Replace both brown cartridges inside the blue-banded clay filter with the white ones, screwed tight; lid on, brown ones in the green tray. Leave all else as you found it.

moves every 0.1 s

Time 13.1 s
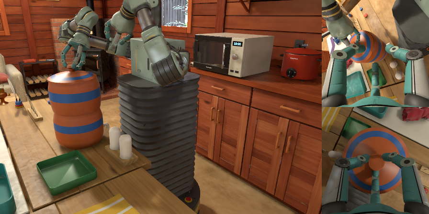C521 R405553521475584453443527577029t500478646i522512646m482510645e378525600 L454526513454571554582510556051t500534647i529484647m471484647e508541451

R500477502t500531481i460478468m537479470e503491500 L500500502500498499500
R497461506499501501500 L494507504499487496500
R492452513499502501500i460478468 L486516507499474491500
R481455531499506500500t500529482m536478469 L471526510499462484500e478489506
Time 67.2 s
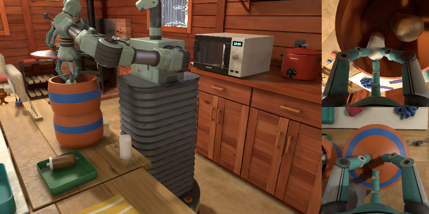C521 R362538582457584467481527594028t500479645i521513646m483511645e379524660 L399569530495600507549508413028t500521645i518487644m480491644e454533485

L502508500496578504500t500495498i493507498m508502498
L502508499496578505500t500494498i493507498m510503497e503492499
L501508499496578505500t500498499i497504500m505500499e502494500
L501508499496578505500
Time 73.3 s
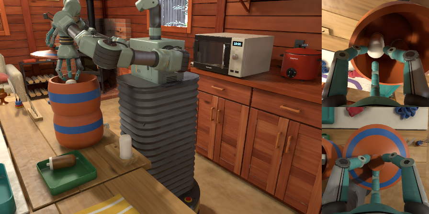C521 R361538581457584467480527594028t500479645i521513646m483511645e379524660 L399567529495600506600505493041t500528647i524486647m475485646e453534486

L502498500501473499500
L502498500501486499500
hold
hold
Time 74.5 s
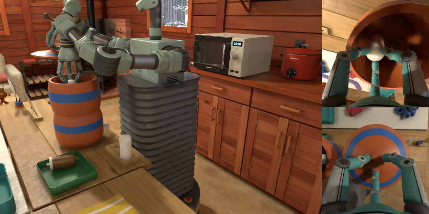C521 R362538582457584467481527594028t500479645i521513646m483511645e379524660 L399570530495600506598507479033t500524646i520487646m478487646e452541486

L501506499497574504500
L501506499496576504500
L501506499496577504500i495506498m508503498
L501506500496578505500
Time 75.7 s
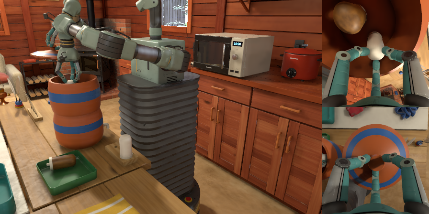C521 R362538581457584467480527594028t500479645i520513646m483511645e379524660 L399570529495600506410498456032t500525646i519488645m478490646e457526484

Ri458480465m540481465 L501506500497578505500e502496500
L501506500497578505500e501497500
L501507501496578505500e502497500
L501507501496578505500e501496501
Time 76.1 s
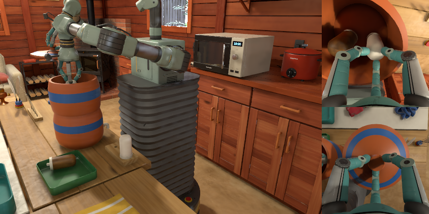C521 R362538581457584467480527594028t500479645i520513646m483511645e379524660 L399570529495600506407493536030t500523646i520488645m478490645e458523485

L502507501496578505500
L501507501497578505500
L501507500497578505500
L502507500497578505500
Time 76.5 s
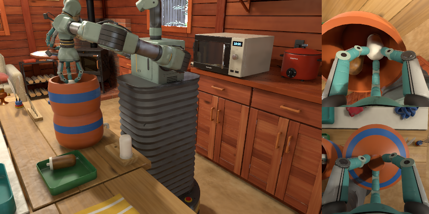C521 R362538581457584467480527594028t500479645i520513646m483511645e379524660 L399570529495600506455492589030t500522645i520488645m479490645e459520485

L502506501497578505500
L502506501497578505500
L502506501496578504500
L502506501496578505500
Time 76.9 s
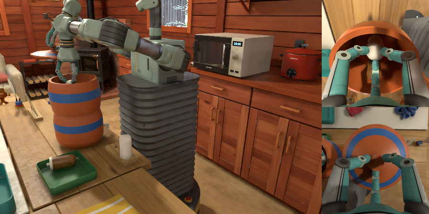C521 R361538581457584467481527594028t500479645i520513646m483511645e379524660 L399570529495600506544497590030t500521645i521488646m480489645e460517486

L502506501496578505500e498502501
L502507500497578505500
L502507500497575504500
L502506500498555503500
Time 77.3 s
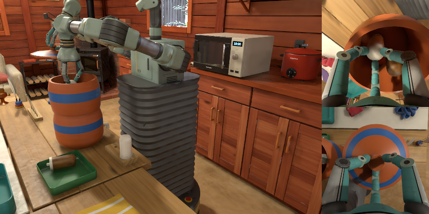C521 R362538582457584467480527594028t500479645i520513646m483511645e379524660 L399570529495600506596503529029t500520644i520487646m480488645e460516486

L502506500499533502500
hold
L502506500500505500500
hold
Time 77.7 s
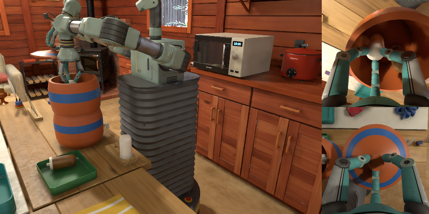C521 R362538581457584467480527594028t500479645i520513646m483511645e379524660 L399570529495600507599504511029t500520644i520487646m479488645e460515486

hold
L502497500500499500500
L502490500500493499500t500501501i497504498m503502499
L502488500501474498500t500505502i501501500m499500501
L502490500502452497500t500508502i505498501m495498501
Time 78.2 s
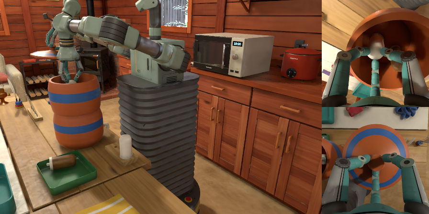C521 R361538581457584467481527594028t500479645i520513646m483511645e379524660 L399569529496600506598503518028t500522645i519490645m481489645e460514487

Rm541481464 L503493501503435497500m495497501
L503496500504427496500
L502498500504424496500
L502499499504423495500i501499500e496509499
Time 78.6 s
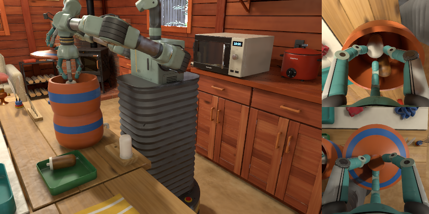C521 R362538581457584467480527594028t500479645i521513646m483511645e379524660 L399567530495600506570499572040t500528647i524486647m476486646e460514487

L501499500504422495500
L502499500504423495500
L502499500503423495500
L502499500503423495500
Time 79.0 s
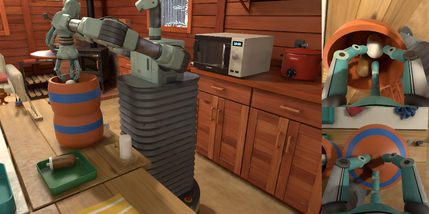C521 R361538581457584467481527594028t500479645i521513646m483511645e379524660 L399568529496600507494493600040t500528647i525486647m476486646e460516486

L502499500503423495500e496510499
L502499500503422496500
L502499500503423496500
L502498500504423496500
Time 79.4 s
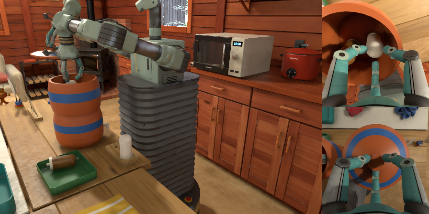C521 R361538581457584467480527594028t500479645i521513646m483511645e379524660 L399568529495600506416493554041t500528647i525486647m476486646e459519486

L502499500504423495500
L502498500504423495500e494513500
L502499500504422495500
L502499500504423495500
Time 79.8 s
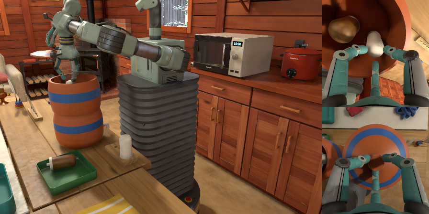C521 R361538581457584467480527594028t500479645i521513646m483511645e379524660 L399567529495600507403497474041t500528647i525486647m476486646e458522485

L502499500504423495500
L502499500503423495500
L502499500503423495500
L502499500503422495500e493516502
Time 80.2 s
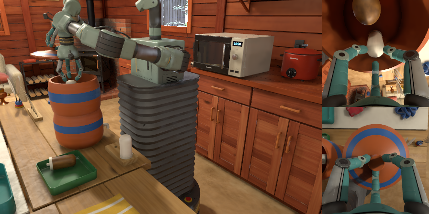C521 R361538581457584467480527594028t500479645i521513646m483511645e379524660 L399568529495600506454503411041t500528647i525486647m476486646e457525485

Ri459479466m541482464 L502499500504423495500
L502499500504423495500
L502499500504423495500
L502498500503423495500
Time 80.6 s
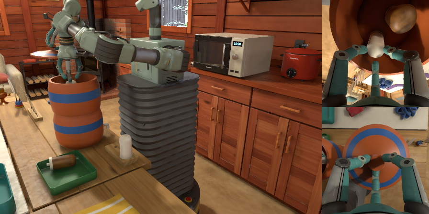C521 R361538581457584467481527594028t500479645i521513646m483511645e379524660 L399568529495600507525508403041t500528647i525486647m476486646e455530485

L502499500503423495500
L502499500503423495500
L502499500504426496500
L502499500503430496500e494520504
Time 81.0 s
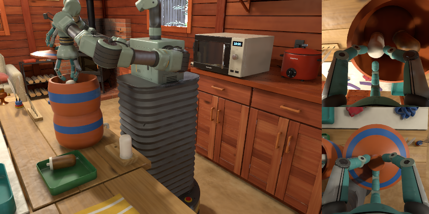C521 R361538581457584467481527594028t500479645i521513646m483511645e379524660 L399568530496600506588507453041t500528647i525486647m476486646e453535486

L502498500503446497500e493520505
L503499500502466498500
L502498500
hold
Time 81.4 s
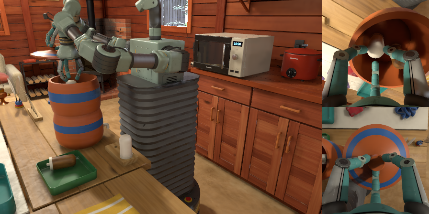C521 R361538581457584467481527594028t500479645i521513646m483511645e379524660 L399568530495600507599504509041t500528647i525486647m476486646e452539487

hold
Ri458480466m541481463
L502499500500500500500t500499500i499500500
L502504500t500495500i496502500m504502500
L502513500t500495500
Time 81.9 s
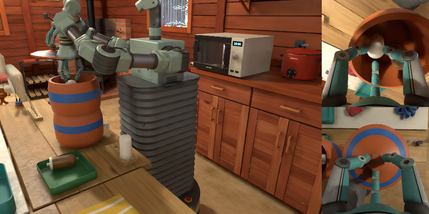C521 R361538581457584467480527594028t500479645i521513646m483511645e379524660 L399568530495600507599504510038t500527647i524486647m476486646e452540487

L502516500500502500500t500495500i496503500
L502513500500505500500t500498500i498501500m501501500
L502508500499520501500t500494498i493504497m506504498e499506500
L501507500498541502500e502501498
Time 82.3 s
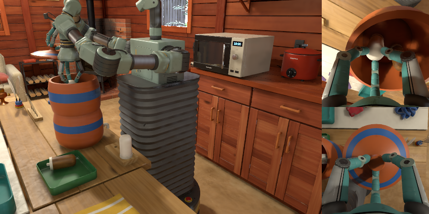C521 R362538582457584467480527594028t500479645i521513646m483511645e379524660 L399570530495600506600505500031t500522646i520488646m479487645e452542486

L501507500497561503500e503494497
L501507500497572504500t500496499m507505498e506486495
L501507500497576504500
L501507500497577505500m507504498
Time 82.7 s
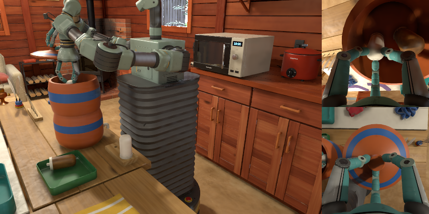C521 R362538581457584467480527594028t500479645i521513646m483511645e379524660 L399570529495600506574508433031t500522646i519487646m478488646e453537485

L501507500497577505500
L501507500497578505500
L501507500496578505500
L501507500496578505500
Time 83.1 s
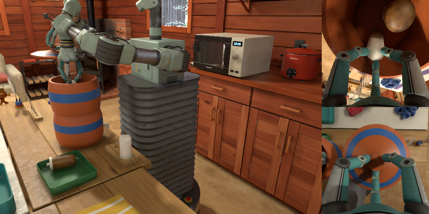C521 R362538581457584467480527594028t500479645i521513646m483511645e379524660 L399570529495600506511507401031t500522646i519487645m478489646e455531484

L501507501496578505500e503493499
L501507500497578505500e502496499
L502507500497578505500
L501507500497578505500
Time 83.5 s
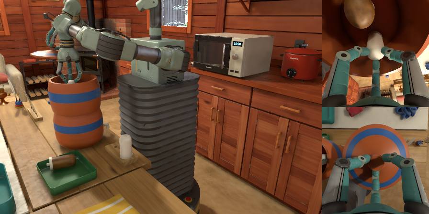C521 R362538581457584467480527594028t500479645i521513646m483511645e379524660 L399570529495600506434502425031t500523646i519488645m478490646e456527484

L502507501496578505500
L501507501496578505500
L502507500496578505500
L501507500497578505500
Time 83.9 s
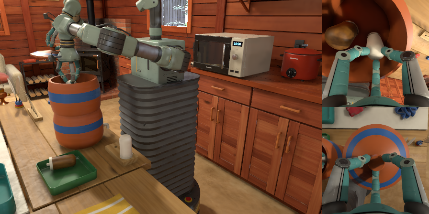C521 R362538581457584467480527594028t500479645i521513646m483511645e379524660 L399570529495600506400495508030t500523647i520489645m479490645e458523485

L501507500497578505500t500495498
L501507500497578504500
L501507500497578505500e500498501
L501507500496578505500e499500501
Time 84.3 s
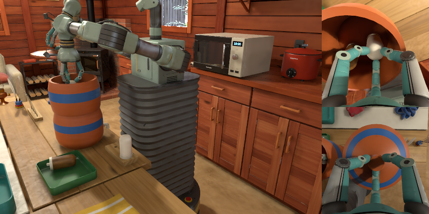C521 R362538581457584467480527594028t500479645i521513646m483511645e379524660 L399571529495600506439492579029t500521646i521488645m479490645e459519485

L501507500496578505500
L501508500496578505500
L501508501497578505500
L502507500497578505500
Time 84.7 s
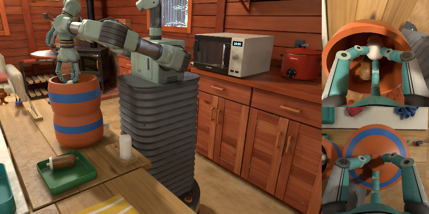C521 R362538581457584467480527594028t500479645i521513646m483511645e379524660 L399571529495600506507494600029t500521645i521488646m480489644e459517486

L502507500497578505500
L501507501496578505500
L501508501496578505500
L502508501496578505500
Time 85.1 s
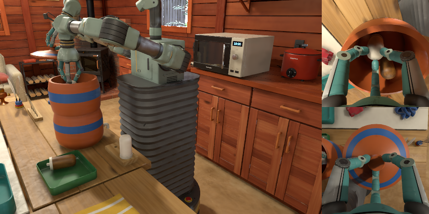C521 R362538581457584467480527594028t500479645i521513646m483511645e379524660 L399571529495600506584501554029t500520645i520487646m480488645e460515486

L502508500497564504500
L502508500499541502500
hold
L502507500500508500500
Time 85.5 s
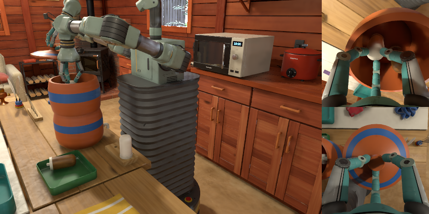C521 R362538582457584467480527594028t500479645i521513646m483511645e379524660 L399571530495600506599504512029t500520645i519486646m478491645e461514487

hold
hold
L502505500500500499500
L502495500501495499500t500499500i497505498m506500499
L502484500501488499500t500506501i503502500m500496501
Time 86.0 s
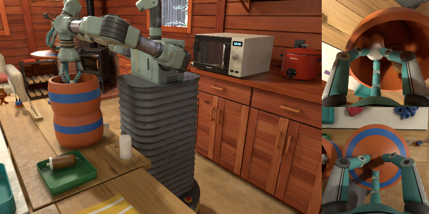C521 R361538581457584467480527594028t500479645i521513646m483511645e379524660 L399571530495600506599504512029t500520645i519486646m478491645e460514487

L502480500503473499500t500512501i508498500m495493501
L502480500504459500500t500512501i510495501m491494501e502498499
L503487500505446500500m493496501
L503494500506439500500
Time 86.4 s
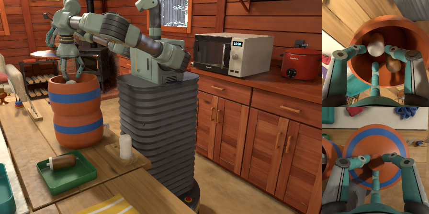C521 R361538581457584467481527594028t500479645i521513646m483511645e379524660 L399566530494600507592503540046t500532646i527484646m473485646e462512487

L502497500507436499500
L502499500508436499500
L502499500509439499500
L502501500508445499500
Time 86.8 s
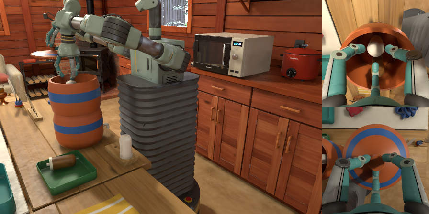C521 R361538581457584467480527594028t500479645i521513646m483511645e379524660 L399565530489599509539496592050t500533646i529483646m471484646e463514484

L502507500507455499500
L502515500505467499500
L502521500503480499500
L502522500
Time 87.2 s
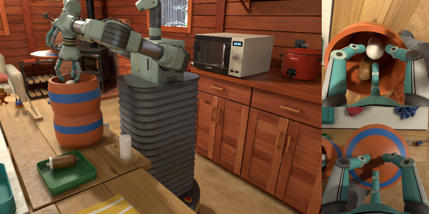C521 R361538581457584467480527594028t500479645i521513646m483511645e379524660 L399568530486599510501490599050t500533646i529483646m471484646e463518481

L502516500
hold
hold
hold
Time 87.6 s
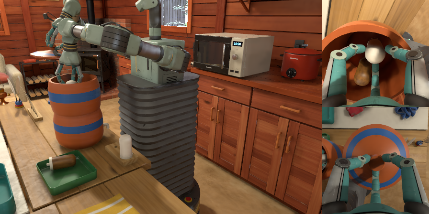C521 R361538581457584467481527594028t500479645i521513646m483511645e379524660 L399573530486599510495489599050t500533646i529483646m471484646e462521481

hold
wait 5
Lt500496500i496503500m504502500
hold
Lt500496500i496503500m500499500
